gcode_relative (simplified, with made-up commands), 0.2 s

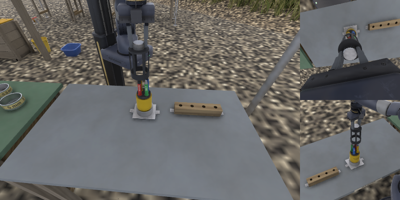R 427 -305 378, 0 -1 -100, 78 63 -1, 41. Base. Camera 768 -693 582, -44 58 -69, 80 59 -1

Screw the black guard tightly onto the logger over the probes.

G91 G1 X3.5 Y5.7 Z-1.9 A0.2 B-0.2 C0.2 S31.3
